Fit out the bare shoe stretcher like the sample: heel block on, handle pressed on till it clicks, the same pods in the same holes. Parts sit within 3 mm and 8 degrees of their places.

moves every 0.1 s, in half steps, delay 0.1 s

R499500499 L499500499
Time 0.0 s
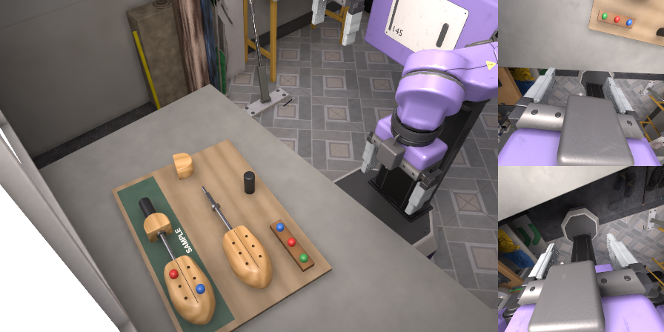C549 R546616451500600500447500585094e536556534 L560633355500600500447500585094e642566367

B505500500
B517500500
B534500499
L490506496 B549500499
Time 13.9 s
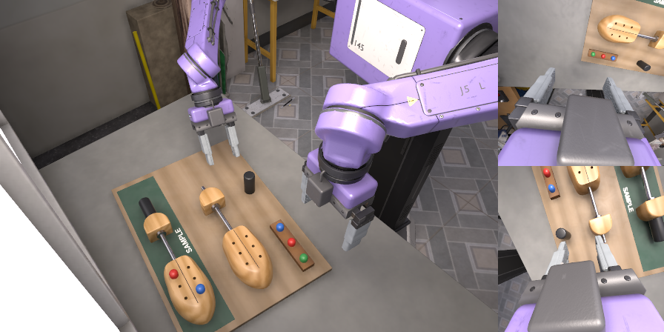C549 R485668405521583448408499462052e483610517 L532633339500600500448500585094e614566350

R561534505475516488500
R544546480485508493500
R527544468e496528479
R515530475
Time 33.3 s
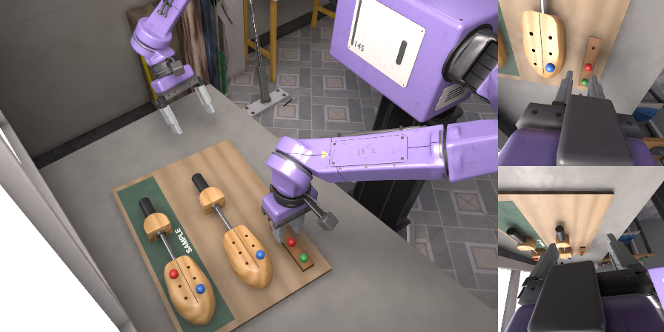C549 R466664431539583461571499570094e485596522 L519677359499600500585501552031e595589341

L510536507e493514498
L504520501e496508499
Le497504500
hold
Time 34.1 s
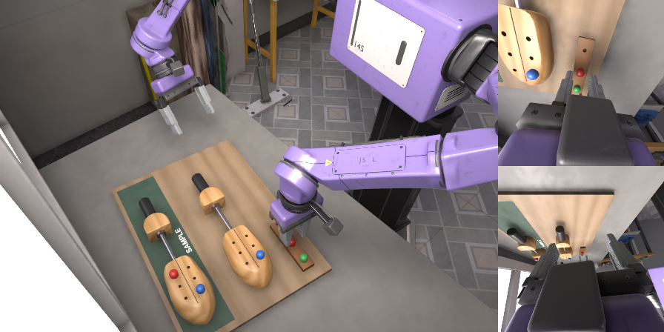C549 R466665431539583461571499570094e485596522 L522684361500600500585500552031e595592341

L499540499499500499500
L499538499
L497526500
L500516500
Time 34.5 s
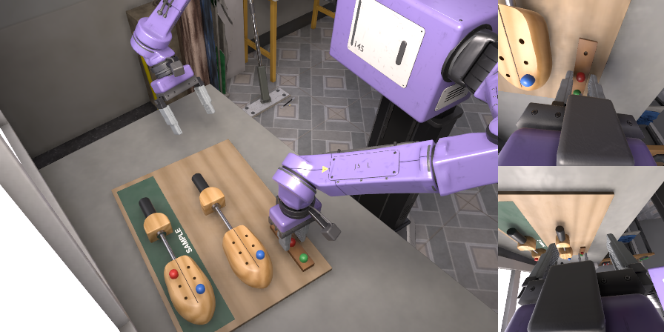C549 R466665431539583461571499570094e485596522 L522689361500600500585500552031e593594341

hold
hold
hold
L500500500500500500469
hold
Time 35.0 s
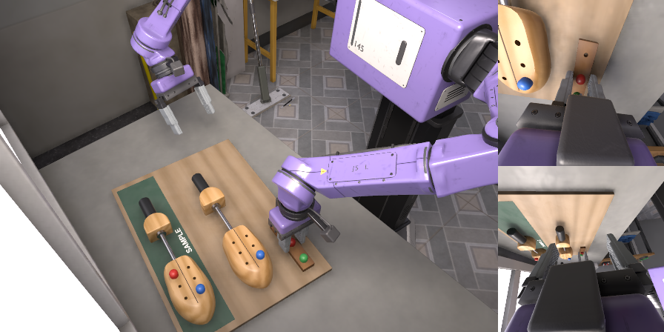C549 R466665431539583461571499570094e485596522 L522690361501600500585500552031e592594341

hold
hold
L500496500
L500476500
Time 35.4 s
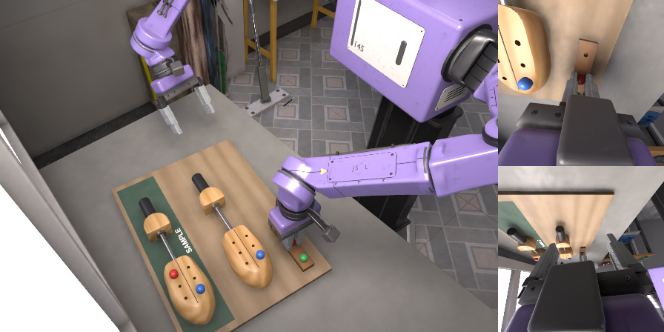C549 R466665431539583461571499570094e485596522 L522690361501600500585500552016e592594341

L497452500e517484497
L487420498
L469402497
L434410492
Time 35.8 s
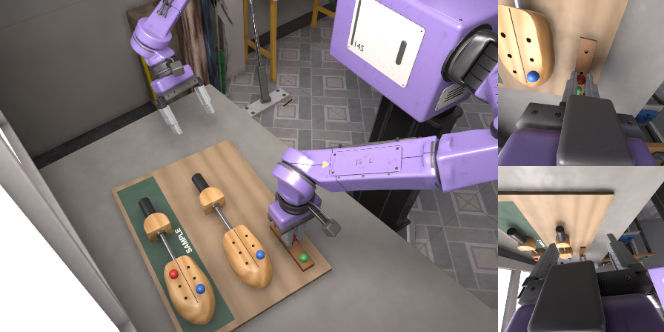C549 R466665431539583461571499570094e485596522 L521683361500600500585500552016e593592341

L400432488
L373458487e407510545
L363480485e394530552
L373498487
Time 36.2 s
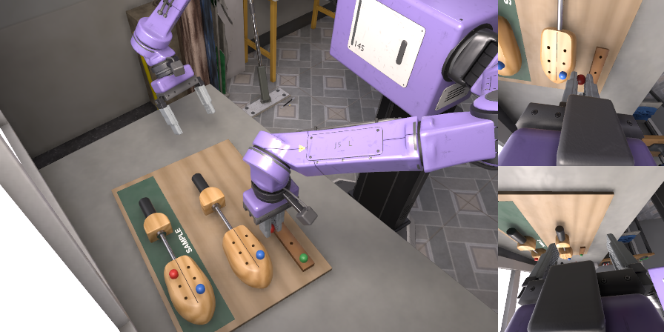C549 R466665431539583461571499570094e485596522 L507673359501600500585499552016e586589345

L394516488500500503500
L429528493
L459536495
L483530497
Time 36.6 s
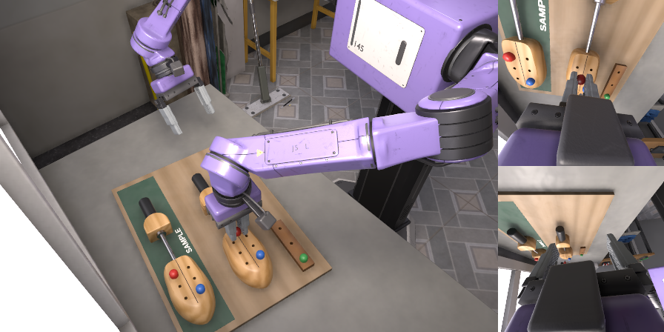C549 R465665431539583461571499570094e485596522 L491675358501600500585499552016e571596354

hold
hold
hold
hold
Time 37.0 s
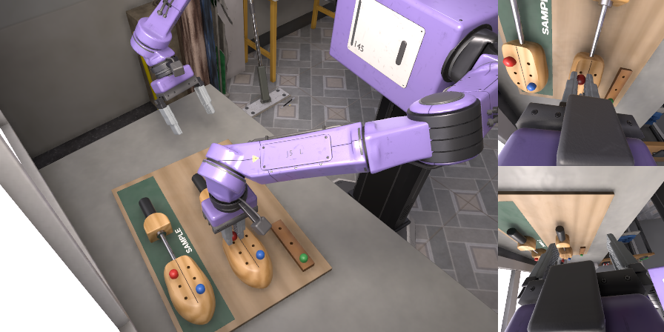C549 R466665431539583461571499570094e485596522 L490677357500600500585500552016e570597354

L500510500
L500518500
L500526500
L500526500
L500526500
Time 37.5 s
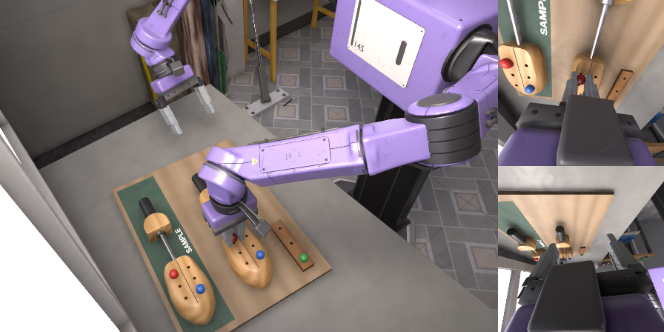C549 R466665431539583461571499570094e485596522 L490680357500600500585500552016e570598354

L500522500
L500516500
L500510500
hold
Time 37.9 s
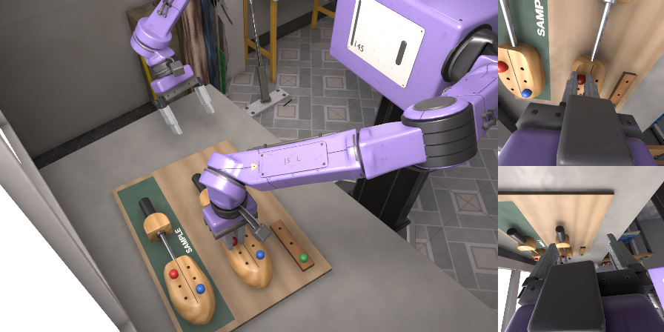C549 R466665431539583461571499570094e485596522 L490683357500600500585500552016e569600354

hold
hold
L500502500500500500512
hold
hold
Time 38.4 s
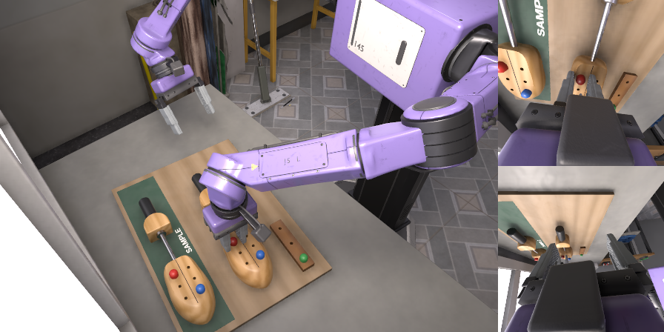C549 R466665431539583461571499570094e485596522 L490683357500600500585500552028e569600354

hold
L500488500
L500468500
L508440500e517470492
L521414502e533454485
L544400502e551440475
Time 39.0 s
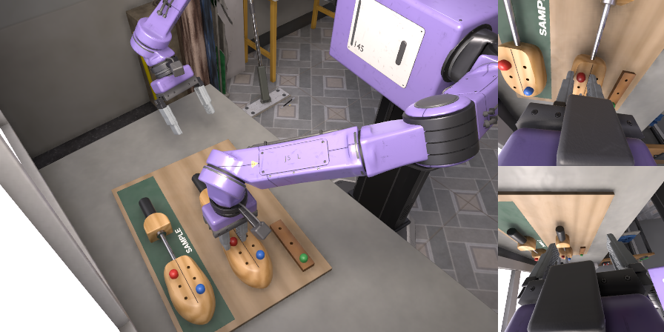C549 R465665431539583461571499570094e485596522 L490680357500600500585500552028e570598354

L565396504e573432469
L585400504500500500540e587428466
L596404504500500500540e595434466
L596410504500500497540e597444470
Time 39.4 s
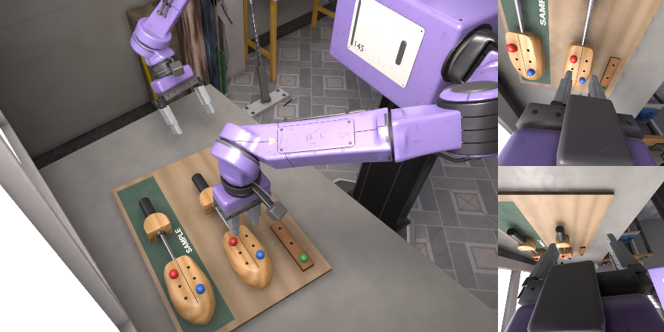C549 R465665431539583461571499570094e485596522 L498665358499600499585501552049e579589350

L589420506500500497526
L575434505
L557450504
L538468502
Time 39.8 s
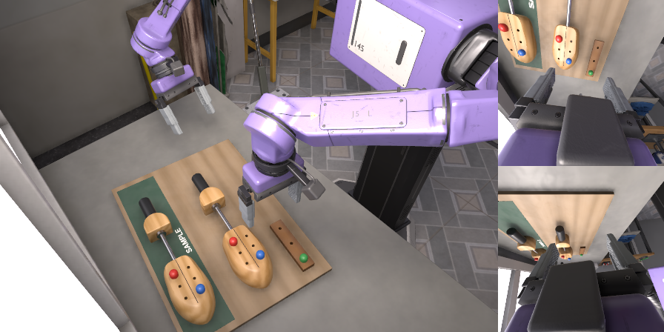C549 R466665431539583461571499570094e485596522 L511652358499600499585501552094e593581346

L521482502
hold
hold
hold
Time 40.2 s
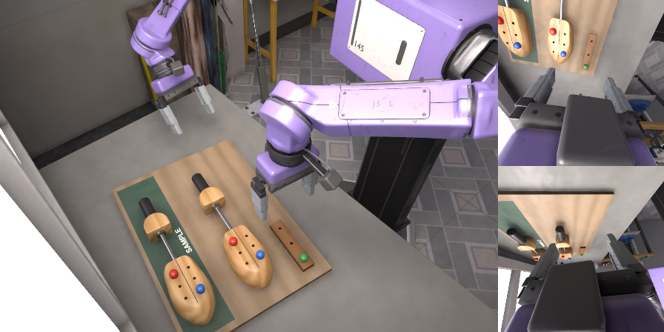C549 R466665431539583461571499570094e485596522 L516648359500600499585500552094e597579345

hold
hold
hold
hold
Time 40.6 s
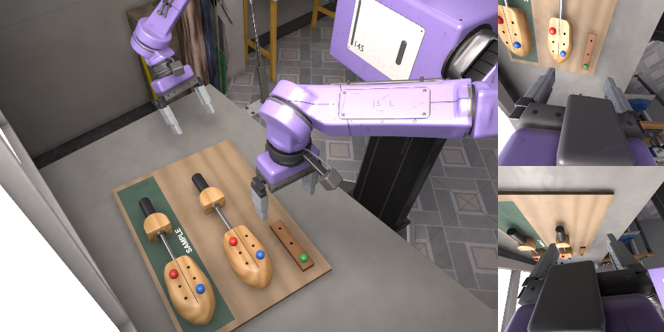C549 R466665431539583461571499570094e485596522 L516648359500600499585500552094e597579345

hold
hold
hold
hold
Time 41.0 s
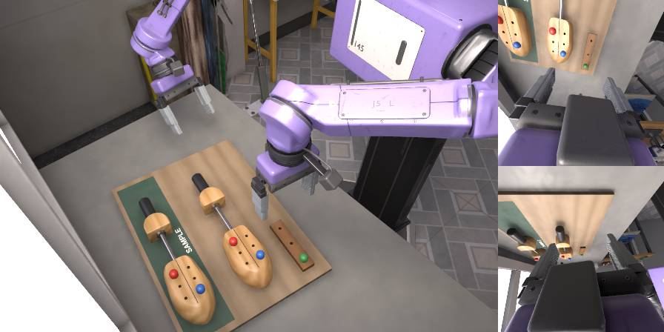C549 R466665431539583461571499570094e485596522 L516648359500600499585500552094e597579345

done
